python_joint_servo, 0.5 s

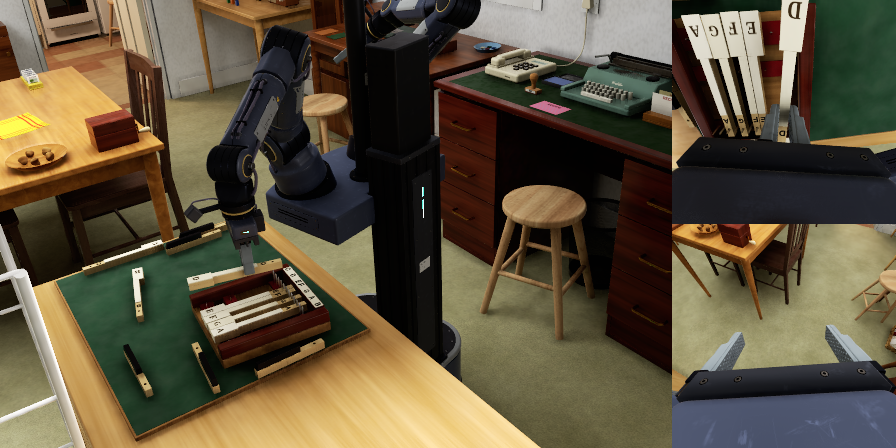R joints 13 -44 -14 137 13 36 119, 296 -308 247, 80 14 -59, 24 -97 9, 110. L joints -5 -32 -114 83 -21 65 129, -223 576 104, 0 0 -100, 87 -49 0, 12. Torso joints 462. Base. Camera -1220 1289 844, 63 -61 -48, -73 -68 -9
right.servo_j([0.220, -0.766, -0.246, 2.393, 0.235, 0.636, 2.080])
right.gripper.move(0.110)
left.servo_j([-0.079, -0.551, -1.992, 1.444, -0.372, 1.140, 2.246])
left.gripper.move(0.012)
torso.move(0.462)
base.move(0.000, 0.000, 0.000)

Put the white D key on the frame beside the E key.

left.servo_j([-0.118, -0.576, -2.051, 1.421, -0.371, 1.123, 2.361])
left.gripper.move(0.000)
